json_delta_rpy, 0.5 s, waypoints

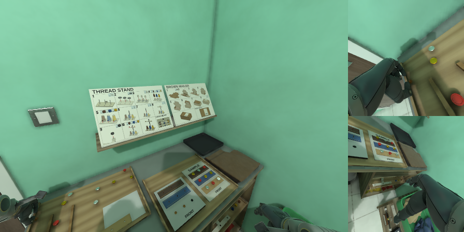R 345 -362 107, 5 -4 -100, 95 -31 6, 96, tips 15 -12 123, 21 106 124, 4 106 125, -13 107 122, -28 104 102. L 535 589 25, 0 0 -100, -88 -48 0, 8, tips 17 -30 107, 18 -64 108, 6 -43 74, -10 -40 66, -21 -39 59. Base. Camera 125 -9 635, 94 -10 -33, -10 -99 0

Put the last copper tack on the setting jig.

{"left": {"position": {"x": -0.4, "y": -3.8, "z": -15.9}, "thumb": {"thumb_x": 0.0, "thumb_y": -0.1, "thumb_z": 0.0}, "index": {"index_x": -0.2, "index_y": 0.3, "index_z": -0.1}, "middle": {"middle_x": 0.0, "middle_y": -0.2, "middle_z": 0.3}, "ring": {"ring_x": -0.1, "ring_y": 0.1, "ring_z": 0.0}, "little": {"little_x": 0.4, "little_y": -0.1, "little_z": 0.0}}}
